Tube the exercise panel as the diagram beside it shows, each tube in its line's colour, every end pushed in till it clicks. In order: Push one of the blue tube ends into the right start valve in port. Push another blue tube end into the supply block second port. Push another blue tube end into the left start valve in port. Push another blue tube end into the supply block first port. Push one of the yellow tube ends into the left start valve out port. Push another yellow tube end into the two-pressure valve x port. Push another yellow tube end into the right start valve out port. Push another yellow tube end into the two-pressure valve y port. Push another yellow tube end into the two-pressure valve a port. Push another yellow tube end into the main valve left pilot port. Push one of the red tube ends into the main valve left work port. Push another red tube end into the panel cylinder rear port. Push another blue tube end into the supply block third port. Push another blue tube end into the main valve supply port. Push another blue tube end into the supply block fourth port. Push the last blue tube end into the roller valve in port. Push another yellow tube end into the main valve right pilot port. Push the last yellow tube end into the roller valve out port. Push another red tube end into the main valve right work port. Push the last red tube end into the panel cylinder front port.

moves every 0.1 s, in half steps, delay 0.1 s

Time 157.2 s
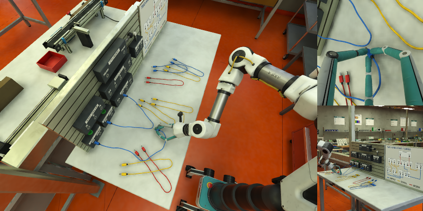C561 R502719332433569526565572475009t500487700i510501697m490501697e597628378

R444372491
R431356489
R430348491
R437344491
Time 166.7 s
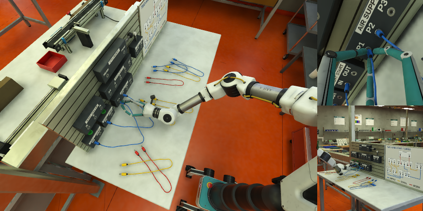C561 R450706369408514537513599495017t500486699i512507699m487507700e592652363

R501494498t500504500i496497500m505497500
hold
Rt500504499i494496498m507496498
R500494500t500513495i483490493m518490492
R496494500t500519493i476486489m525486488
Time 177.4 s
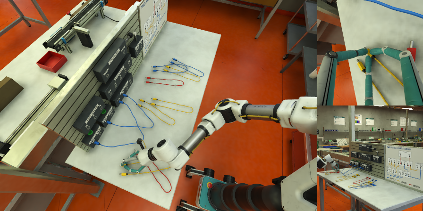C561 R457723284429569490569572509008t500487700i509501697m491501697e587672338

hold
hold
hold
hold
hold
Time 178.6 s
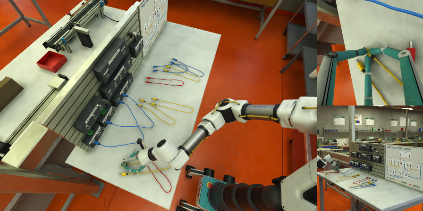C561 R457723285429569490569572509009t500486700i508498696m491498696e587672338

Rt500502500
Rt500502499
Rt500503499
hold
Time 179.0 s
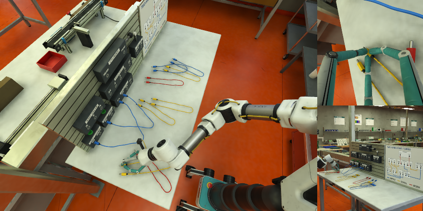C561 R457723285429569490569572509008t500487699i508499696m491499696e587672338

hold
R504482498
R506464502500502500500e499496509
R504436505500504500500e493488515
R500412512500508500500e485482516
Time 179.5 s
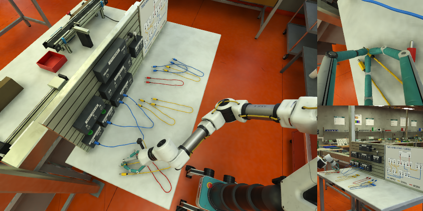C561 R458721285429569490569572509008t500487699i508499696m491499696e587672339

R486388526501514498500e471470515
R472382544501524498500
R453404567501538498500
R439440589500550500500
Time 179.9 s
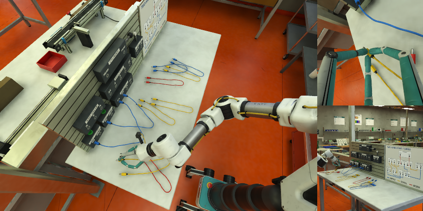C561 R456704289428570495569572504008t500487699i508499696m491499696e583668341

R427484603502556501500
R425514604502556501500
R430534584502546501500
R440540561502532501500
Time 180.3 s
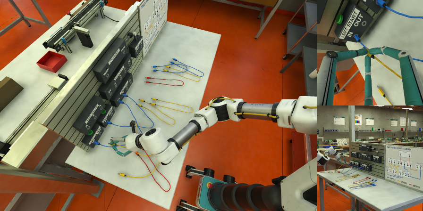C561 R445699307430570517568572483008t500487699i508499696m491499696e575665336

R450530537
R462516523
R476502511
R489498502500500500500
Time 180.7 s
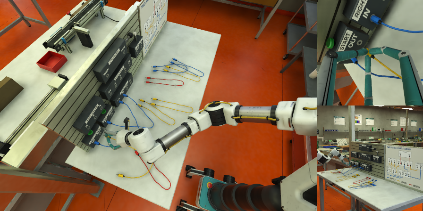C561 R435705317433570526565572474008t500487699i508499696m491499696e569663330

hold
hold
hold
hold
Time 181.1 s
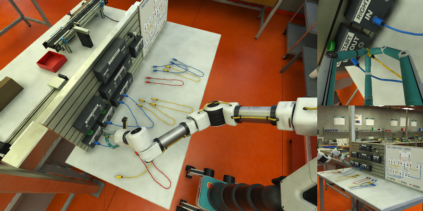C561 R434705318433570526565572474008t500487699i508499696m491499696e567662329

hold
hold
hold
hold
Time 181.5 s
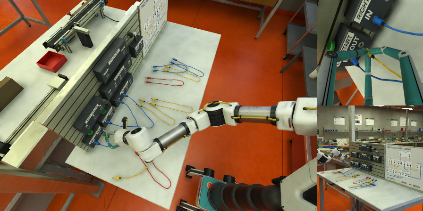C561 R434705318433570526565572474008t500487699i508499696m491499696e567662329

hold
hold
hold
R497496501499502497500
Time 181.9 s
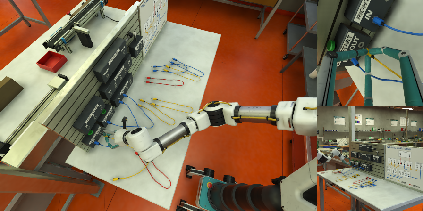C561 R434705318433570526565572474008t500487699i508499696m491499696e567662329

R491496504499504494500
R485496505
R483496504
R483494504
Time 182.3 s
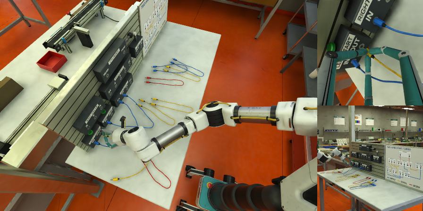C561 R432705318435571527566570473008t500487699i508499696m491499696e565661328

R485492502
R486494503
R486494503
hold
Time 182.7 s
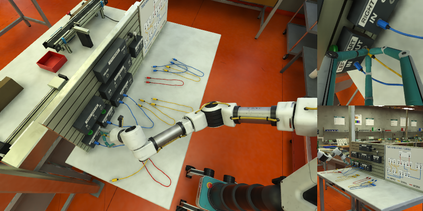C561 R430704319436572527566570472007t500488699i509500696m491500696e563659327

hold
Rt500498501
Rt500496501
Rt500495502
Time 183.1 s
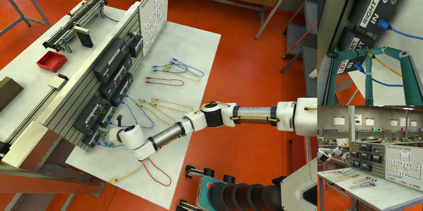C561 R429704319436572527566570472007t500487699i509500696m491501696e563658326

Rt500498501
Rt500501500
Rt500503499
R497498501501502503500t500501499i490497496m510497496
R501498498503500507500t500498501i500500501m500500501
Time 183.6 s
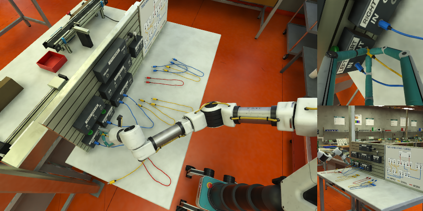C561 R429704319436572527566570472008t500486700i509500696m491501696e563658326

R506504499508500521500t500496501i501500500m499500500
R508510498515500540500t500496501i501501500m498501500
R513518499523500557500t500497500i502501500
R515520495527498569500m499501500
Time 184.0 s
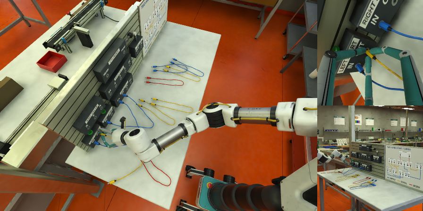C561 R429704320427561531556580476014t500482701i510501696m489501696e566662327

R513522494529496570500i501500500m500501500e554552494
R511524490527496565500
R509520489520496551500m502502500
R506514490511496531500m502503500
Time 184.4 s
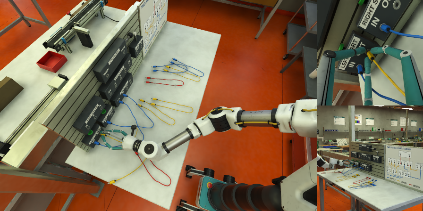C561 R429705320410523538522597491017t500481701i511501697m487501696e576671326

Rm502503500
Ri499501500m503503500
hold
Rm502501499
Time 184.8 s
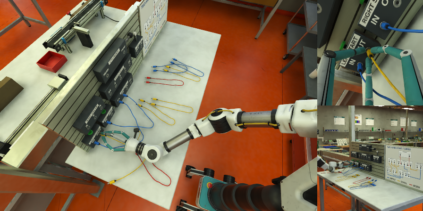C561 R430706319408514537513599494017t500481701i512501697m488504697e576672325

Ri498501499m502500499
hold
Ri498501499m502499499
R502496497i497501500
hold
Rm502498499
Ri497500499
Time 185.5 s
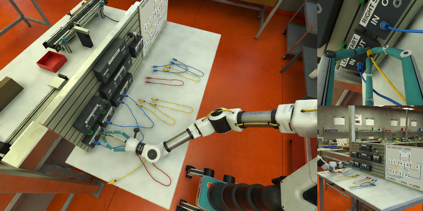C561 R430706319408514537513599494017t500481701i512502697m488504696e576672325

Ri497499499
Rm503498499
Rt500506499i502506503m497506503
R501496498502500501500t500509499i503506503m496506503
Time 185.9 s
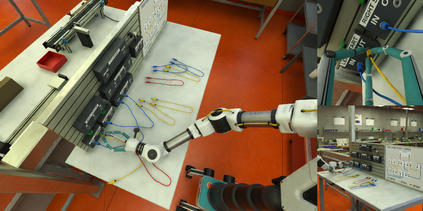C561 R430706319408514537513599494016t500481701i511502697m488503696e576672325

Rt500508499i503505502
R499498497t500507498i493496498m507497499
Rt500513494i481489492m519490493
R498498499t500522490i471483486m529484487
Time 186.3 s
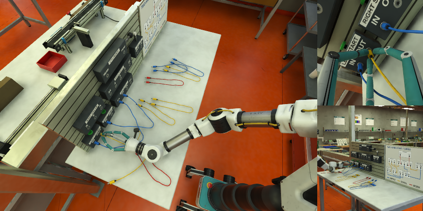C561 R429706319408513537512599495010t500490699i510506698m489506698e576672325

R496496500501498498500t500524489i470483485m529484485
R492496502m529483485
R486496503
R480496506
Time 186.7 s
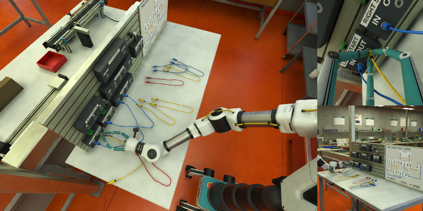C561 R429706320408514536513599495006t500493697i508505698m490506698e576672325

R473496509
R470496510
R469496511
hold
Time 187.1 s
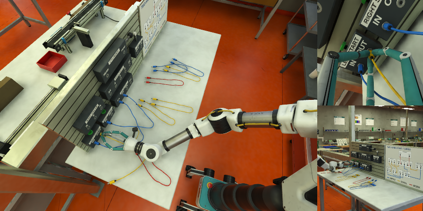C561 R428705320408514536513599495006t500494697i508506698m491506697e574671324

hold
R491498504
R500500500
R505500496
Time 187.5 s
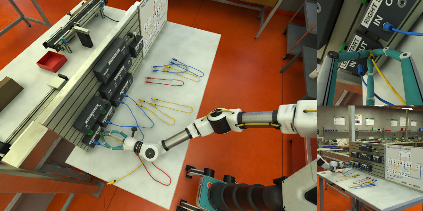C561 R427705320408514536513599495006t500494696i509506698m491506697e574670324

R508500495
R508500495
hold
hold
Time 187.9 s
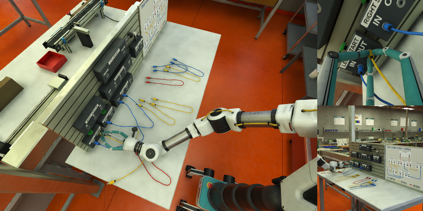C561 R427705320408514536513599495006t500493697i509505698m491506698e575671324

R502496497
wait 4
Rt500516494i476486488m523486489
Rt500501499i492495496m508495497
Rt500486502i508504501m492504501
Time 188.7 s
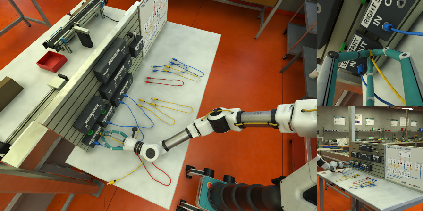C561 R427705320408514536513599495006t500493697i509506698m490506698e575671325

Rt500483502i513507501m488506501
Rt500484502i514508501m487508501
Rt500494501i507504501m490506501
Ri501501500m494504501
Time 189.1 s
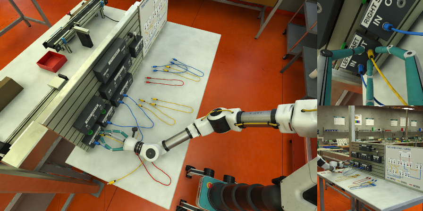C561 R428705320408514536513599495034t500476699i520512699m480511699e575671325

Rt500501500
R510494495t500501500m499501501
R524488489m501501500
R543478480m502500500
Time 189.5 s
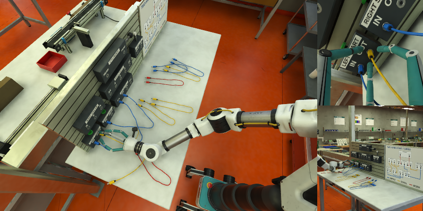C561 R428705320408514536513599495040t500475699i522513699m475514700e575671325

R561468470501498498500
R575470448502484489500m502499500
R586482429504470479500m502498500
R577492416504456472500
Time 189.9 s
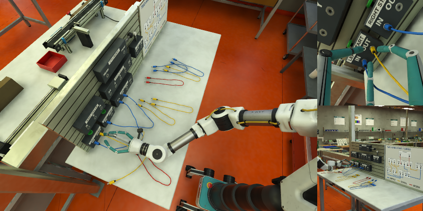C561 R436702315407516534515599496039t500475699i522513699m477514700e583674330

R560498413504450467500e531470581
R539500416505448465500
R525500419506446464500
R519498422505446463500
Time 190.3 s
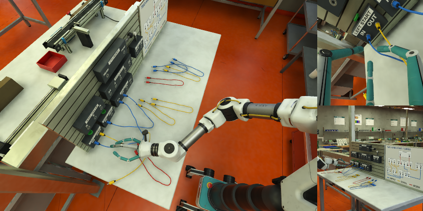C561 R447702300406532510533594504037t500476699i522513699m478512700e590671342

R515498424505446463500
R514504421503446462500
R516514423503446462500
R517526428504450464500
